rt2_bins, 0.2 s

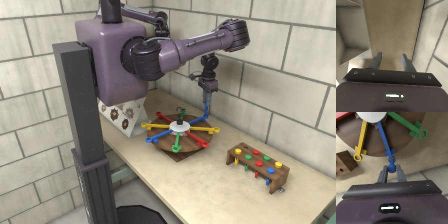R 489 -48 197, 0 0 -100, 17 99 0, 24. L 473 340 271, 0 0 -100, 100 0 0, 56. Base. Camera -287 -877 743, 48 74 -47, 83 -55 -1

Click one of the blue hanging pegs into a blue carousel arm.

0 128 128 112 128 129 130 255 128 128 128 128 128 128 124 128 128 128
